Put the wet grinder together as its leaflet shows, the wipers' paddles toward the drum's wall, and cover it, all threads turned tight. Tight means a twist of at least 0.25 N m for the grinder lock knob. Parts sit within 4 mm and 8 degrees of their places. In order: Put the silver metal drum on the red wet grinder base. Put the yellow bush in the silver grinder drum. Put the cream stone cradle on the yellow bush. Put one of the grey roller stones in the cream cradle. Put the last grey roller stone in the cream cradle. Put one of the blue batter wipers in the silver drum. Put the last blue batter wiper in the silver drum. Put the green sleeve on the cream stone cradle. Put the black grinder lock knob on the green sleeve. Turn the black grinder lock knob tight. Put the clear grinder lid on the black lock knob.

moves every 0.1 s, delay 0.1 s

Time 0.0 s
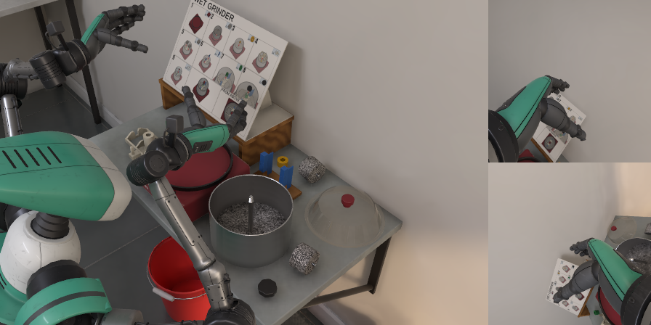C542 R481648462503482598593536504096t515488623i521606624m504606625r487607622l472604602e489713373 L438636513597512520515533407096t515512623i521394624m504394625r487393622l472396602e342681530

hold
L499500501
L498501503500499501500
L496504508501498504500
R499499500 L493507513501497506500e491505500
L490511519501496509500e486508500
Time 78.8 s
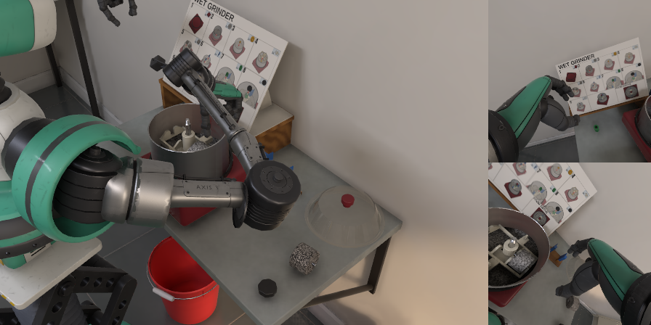C542 R483687492507600494563500578080t515499625i524594625m506594626r490540566l479539560e505658405 L411662584541591490435521427040t515481624i524426625m507426625r490460566l478461559e323664520

R533534470499499499500
R534534469498500499500
R534534469499500498500
R533534469499500498500
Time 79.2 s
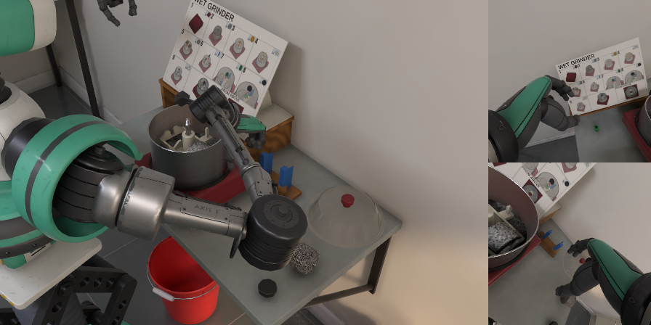C542 R497701479509599492562501578080t515499625i524594625m506594626r490540566l479539560e507659385 L411662584541591490435521427040t515481624i524426625m507426625r490460566l478461559e323664520

R533534470
R533534470499500499500
R534534469499499499500
R533534469499499499500
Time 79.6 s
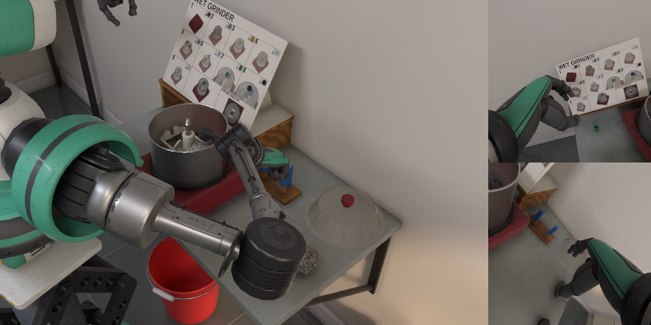C542 R511715467511599491562500579080t515499625i524594625m506594626r490540566l479539560e505655369 L411662584541591490435521427040t515481624i524426625m507426625r490460566l478461559e323664520

R533534470
R531532471500500499500
R529529473500500498500
R524524478
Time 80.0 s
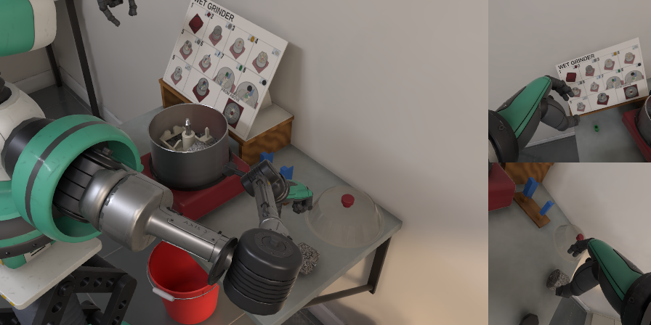C542 R525731453513599490561500579080t515499625i524594625m506594626r490540566l479539560e502650359 L411662584541591490435521427040t515481624i524426625m507426625r490460566l478461559e323664520

R519519483
R514513488
R509509492
R505505495
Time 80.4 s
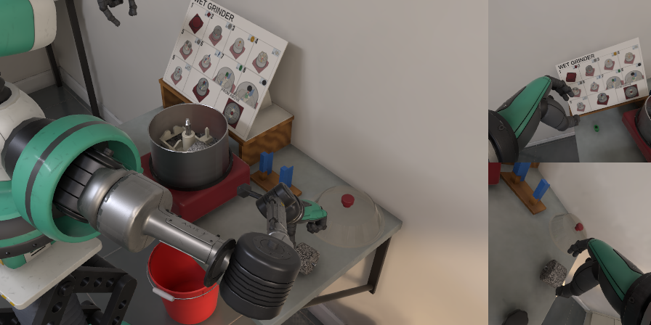C542 R532737447513599490561500579080t515499625i524594625m506594626r490540566l479539560e501649358 L411662584541591490435521427040t515481624i524426625m507426625r490460566l478461559e323664520

R502502498499500500500
hold
hold
hold
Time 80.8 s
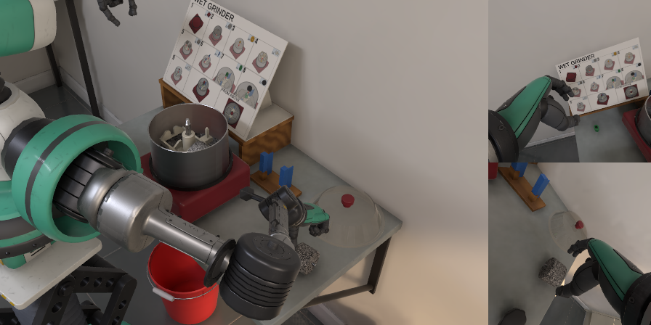C542 R532738447513598489561501579080t515499625i524594625m506594626r490540566l479539560e501650358 L411662584541591490435521427040t515481624i524426625m507426625r490460566l478461559e323664520

R500505500
R500511499
R500518498500501499500
R501522499
R501524499
